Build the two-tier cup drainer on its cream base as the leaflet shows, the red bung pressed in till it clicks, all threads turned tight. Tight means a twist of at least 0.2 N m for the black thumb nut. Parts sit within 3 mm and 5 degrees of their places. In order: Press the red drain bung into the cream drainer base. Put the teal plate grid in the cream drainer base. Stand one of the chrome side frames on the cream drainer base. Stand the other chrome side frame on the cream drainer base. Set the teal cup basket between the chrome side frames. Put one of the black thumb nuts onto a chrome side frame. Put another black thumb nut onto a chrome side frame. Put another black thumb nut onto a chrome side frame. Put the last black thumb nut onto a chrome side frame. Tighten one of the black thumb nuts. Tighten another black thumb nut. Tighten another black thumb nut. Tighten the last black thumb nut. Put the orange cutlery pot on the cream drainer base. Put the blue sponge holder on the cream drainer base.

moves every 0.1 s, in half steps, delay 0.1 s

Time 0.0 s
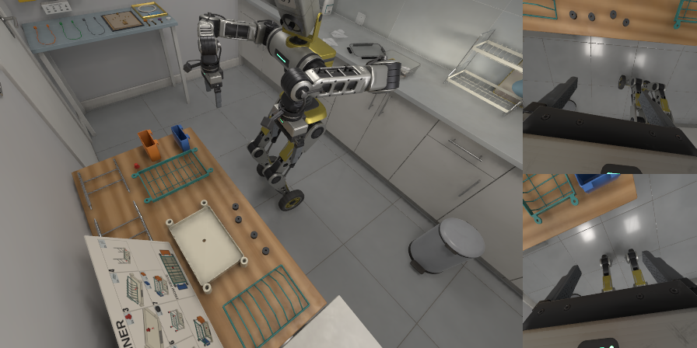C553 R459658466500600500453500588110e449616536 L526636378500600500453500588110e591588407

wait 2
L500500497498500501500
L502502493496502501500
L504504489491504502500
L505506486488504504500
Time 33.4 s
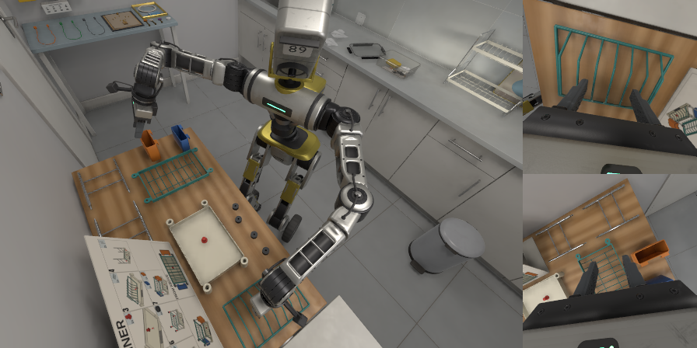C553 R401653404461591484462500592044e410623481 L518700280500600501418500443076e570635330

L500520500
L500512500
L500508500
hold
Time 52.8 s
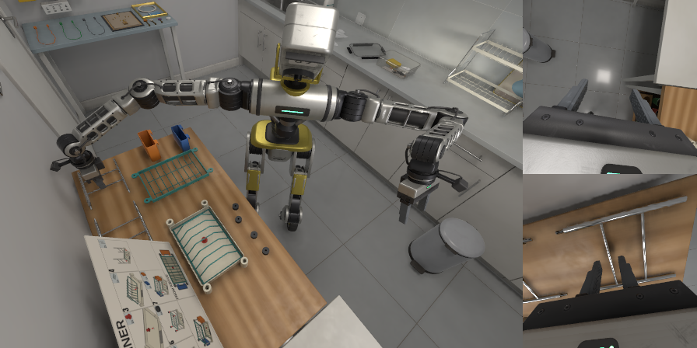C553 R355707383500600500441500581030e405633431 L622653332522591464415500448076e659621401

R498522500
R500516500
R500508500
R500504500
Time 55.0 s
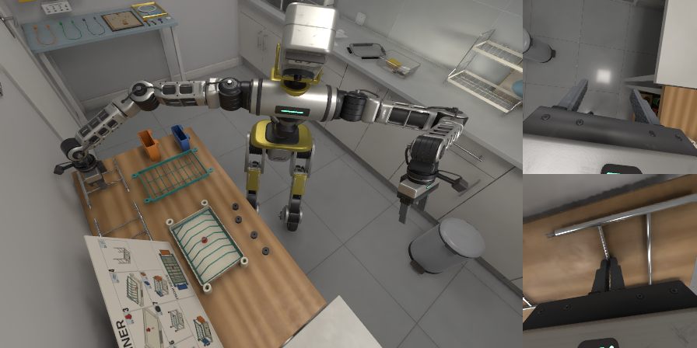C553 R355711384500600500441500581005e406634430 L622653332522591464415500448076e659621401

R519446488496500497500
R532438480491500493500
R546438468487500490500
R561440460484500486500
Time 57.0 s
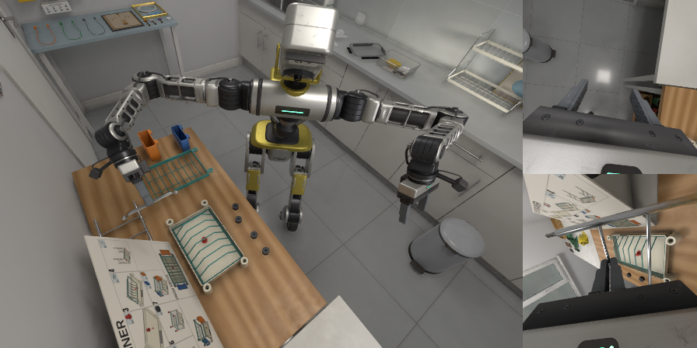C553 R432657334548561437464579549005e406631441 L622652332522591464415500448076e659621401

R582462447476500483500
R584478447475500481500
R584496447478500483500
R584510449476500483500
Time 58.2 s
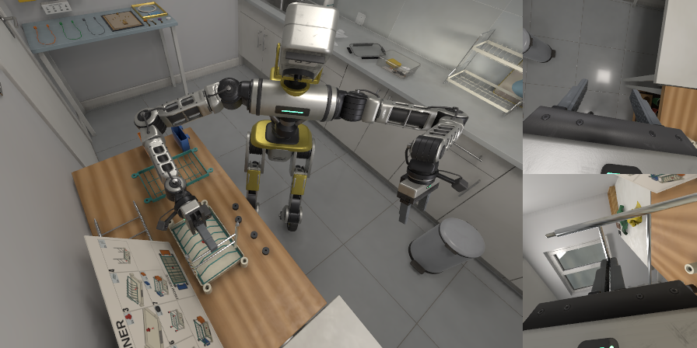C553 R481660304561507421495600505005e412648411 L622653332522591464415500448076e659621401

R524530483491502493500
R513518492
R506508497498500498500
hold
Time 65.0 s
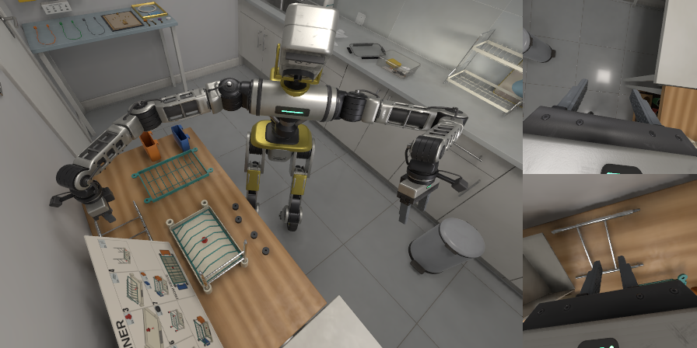C553 R386691342500600500442500581030e411638409 L622653332522591464415500448076e659621401

Re499476504
Re498476502
Re498478502
Re498480500
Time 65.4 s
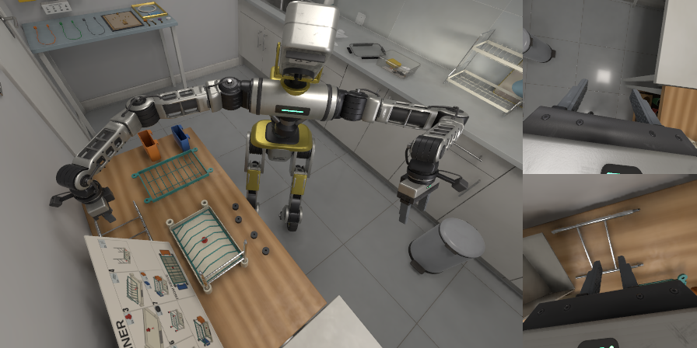C553 R386691342500600500441500581030e410634409 L622653332522591464415500448076e659620401

Re500480498 Le500502500
Re500478498 Le500502500
Re504476498
hold
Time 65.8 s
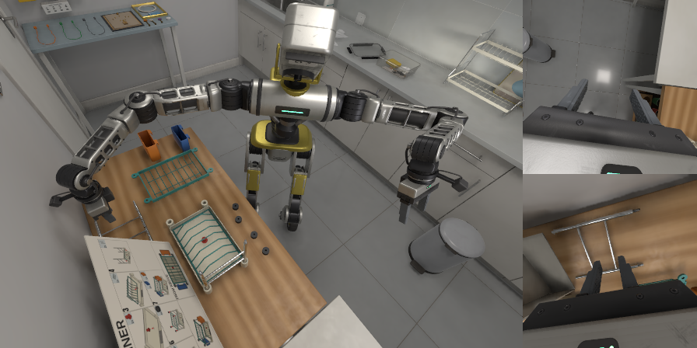C553 R386691341500600500442500581030e410629409 L622653332522591464415500448076e659621401

Re504478498
hold
Re503480496
Re505476493
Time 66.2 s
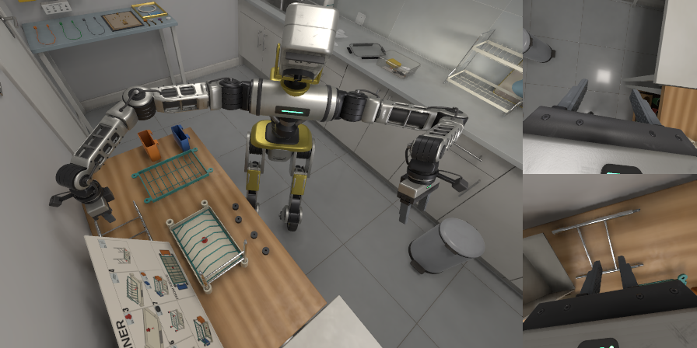C553 R386691342500600500442500581030e411625408 L622652332522591464415500448076e659621401

hold
Re502492500
hold
hold
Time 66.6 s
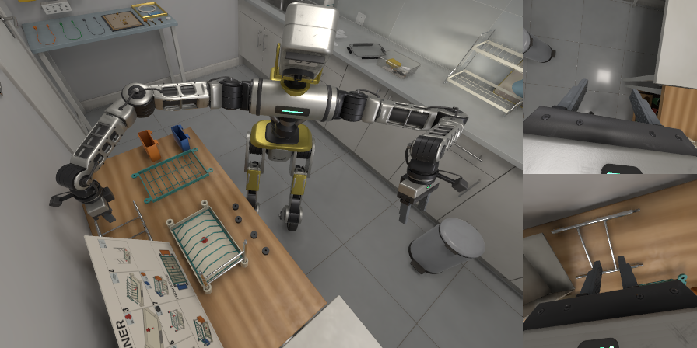C553 R386691342500600500442500581030e411622407 L622652332522591464415500448076e659621401

hold
R500508502
R500520502
R498538502e500518496
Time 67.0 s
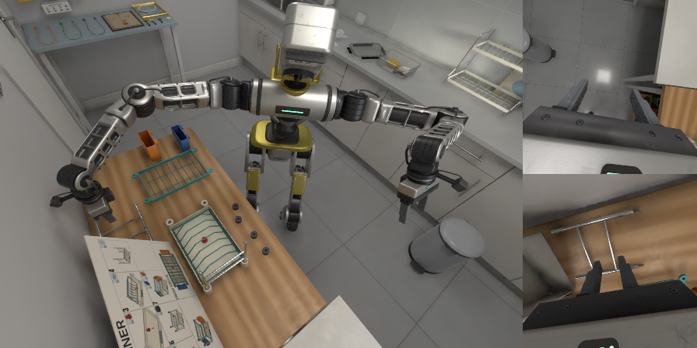C553 R386692342500600500441500581030e411622407 L622653332522591464415500448076e659621401

R498550500e500530496
R498556500e501528496
R498554500e503524490
R500544500
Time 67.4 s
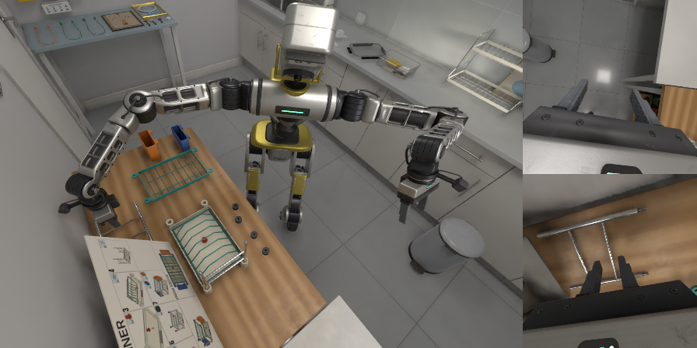C553 R386703342500600500442500581030e411627406 L622652332522591464415500448076e659621401

R500536500
R500528500
R500524500
R500516500
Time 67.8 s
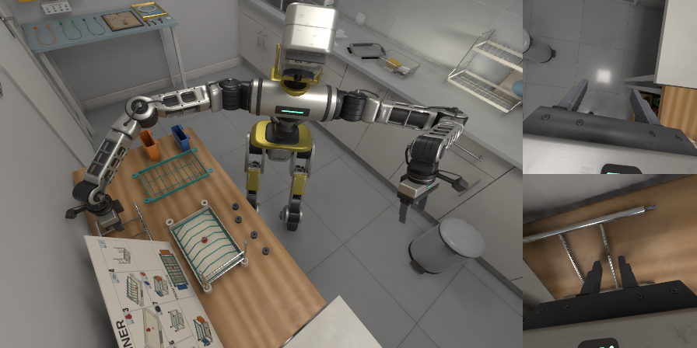C553 R386711342500600500442500581030e412630404 L622653332522591464415500448076e659621401

R500512500
hold
hold
hold
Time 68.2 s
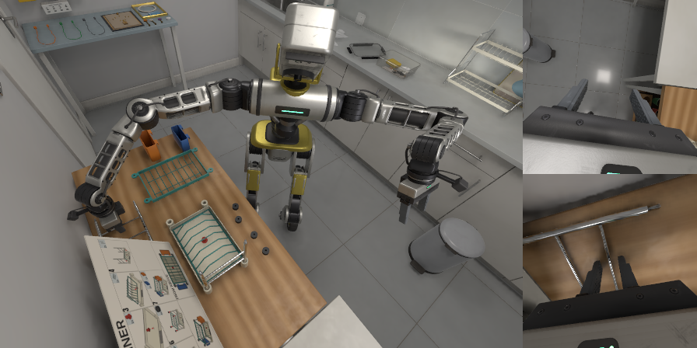C553 R386713342500600500441500581030e413632403 L622653332522591464415500448076e659621401

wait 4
R500498502500500500470
hold
R500500500
hold
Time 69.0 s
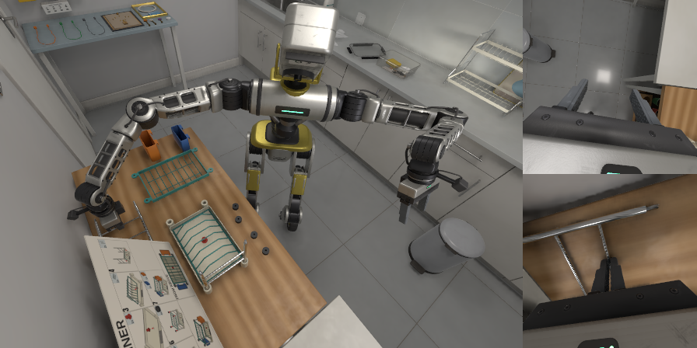C553 R386713342500600500442500581005e412632404 L622652332522591464415500448076e659621401

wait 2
R500496500
R500490500
R498474500
R498454500
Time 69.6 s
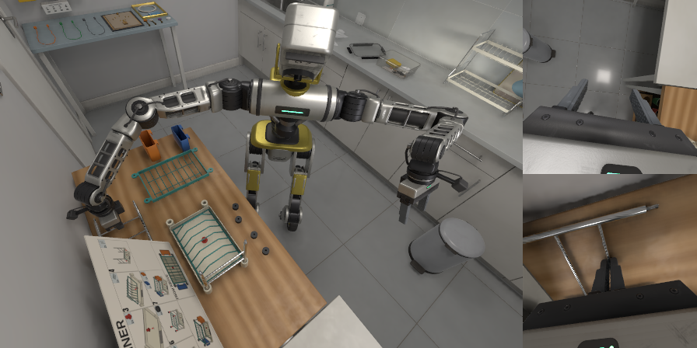C553 R386711342500600500441500581005e412631404 L622653332522591464415500448076e659621401

R500432502
R500412502
R502396500500502500500
R506386501502504498500
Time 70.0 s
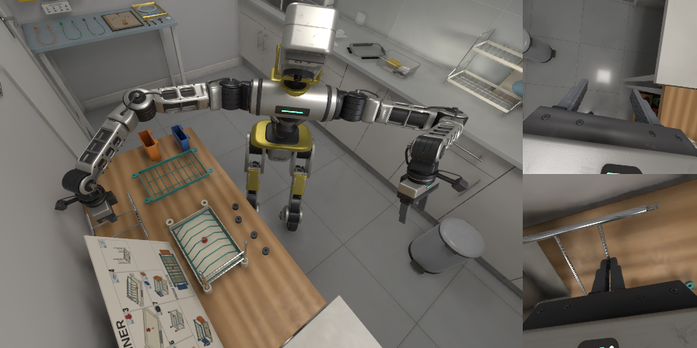C553 R385695342500600500442500581005e411626408 L622652332522591464415500448076e659621401

R514380500501506496500e503458508
R520382501501510492500
R528384500501514490500
R532386500500516488500
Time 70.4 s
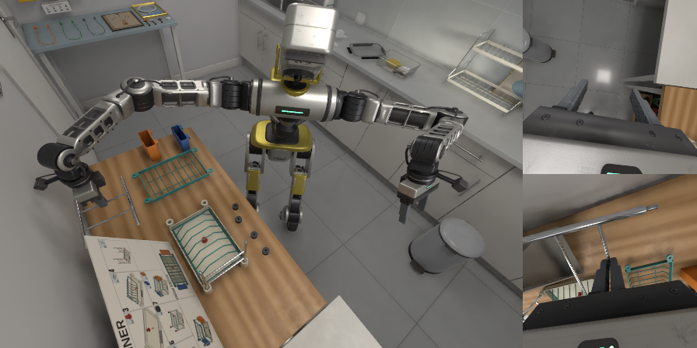C553 R389669343504600500447502585005e411618410 L622653332522591464415500448076e659621401

R536390499500518488500
R540394499502520486500
R548406500504524481500
R559424501505530479500
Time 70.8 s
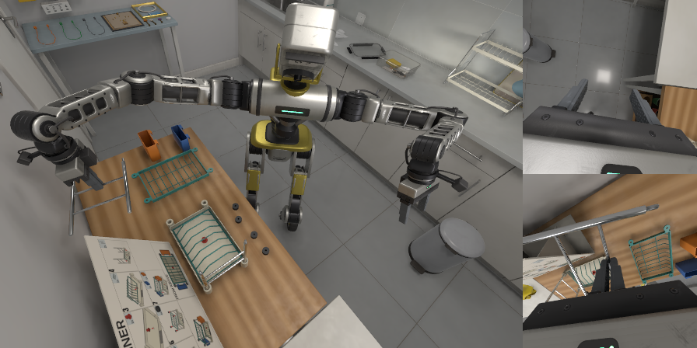C553 R397645342515599500460506592005e413611408 L622652332522591464415500448076e659621401

R567442502507534477500
R573458501509534473500
R577470500511536472500e499492506
R577476500513536472500
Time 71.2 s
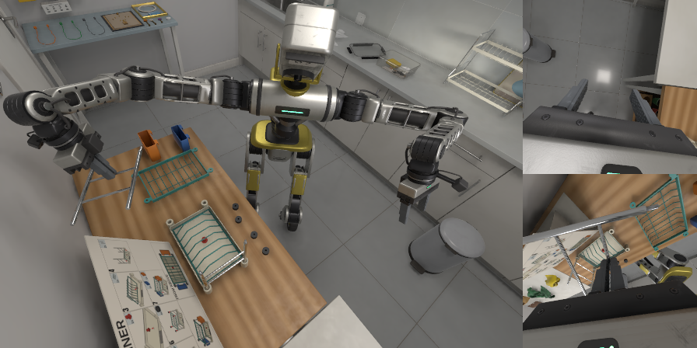C553 R412633343532595499486505599005e415607407 L622653332522591464415500448076e659621401

R577480500515536472500
R577486500517534472500
R575490501517534472500
R573492501519534471500
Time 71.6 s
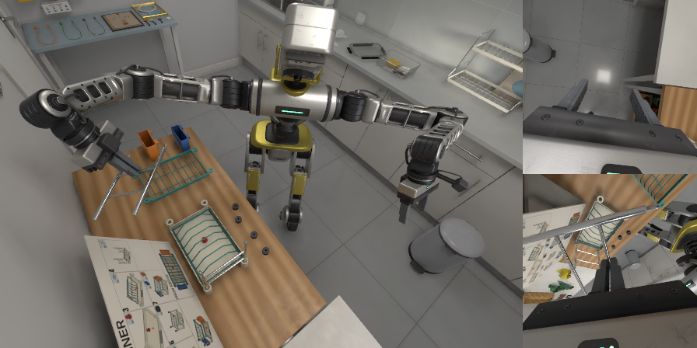C553 R429629343551586499513494599005e414608409 L622653332522591464415500448076e659621401

R572492499521532471500
R574494499521530471500
R573494501523528471500e492508515
R573492501525526471500
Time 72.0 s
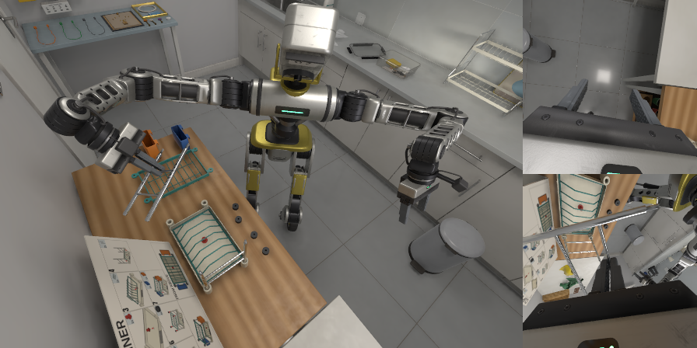C553 R446627343567574498532474591005e412611412 L622653332522591465415500448076e659621401

R572492499525526473500
R570494499527526472500
R571492501529524472500
R571492501531522472500
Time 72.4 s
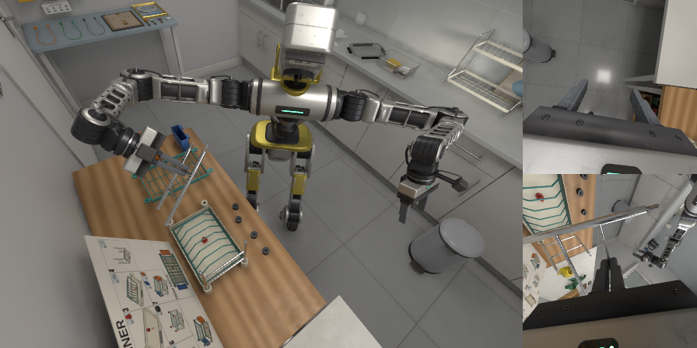C553 R461626343581559497540449576005e411613414 L622653332522591464415500448076e659621401

R572492499530520470500
R572492499530518470500
R573492501533518472500e500502500
R573492501535516471500e501500496
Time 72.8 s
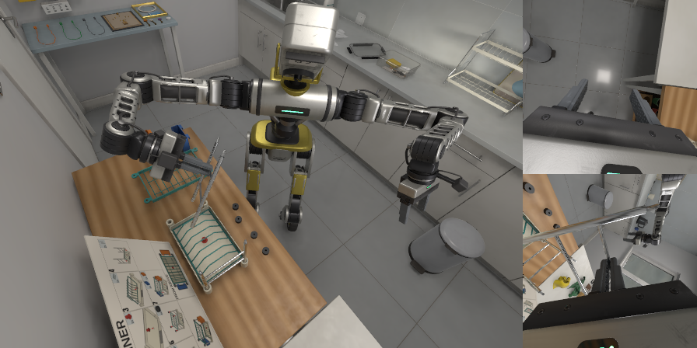C553 R478624343591541497536424554005e410615414 L622653332522591465415500448076e659621401

R570490499535514471500e503502490
R568492499535512471500e503502490
R569492501535510471500
R567492502533508474500
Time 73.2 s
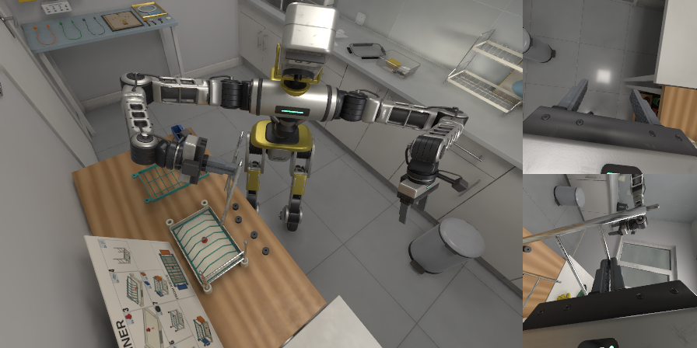C553 R493622343598521496522406528005e411615412 L622652332522591464415500448076e659621401

R563492500531504476500
R554492499529504476500
R542494499522502481500
R526496501515502488500
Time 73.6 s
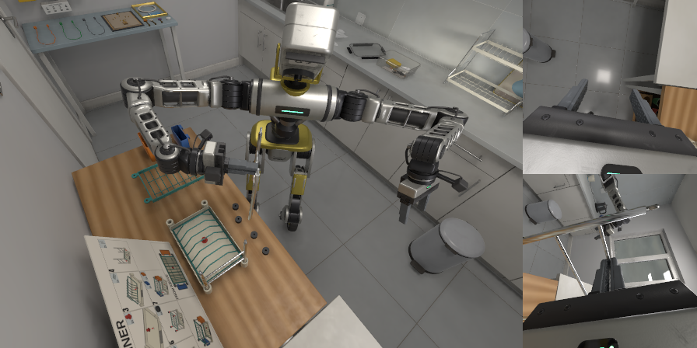C553 R506620343600504495504400504005e412616407 L622653332522591464415500448076e659621401

R514498500507500495500
R506500501502500498500
hold
hold
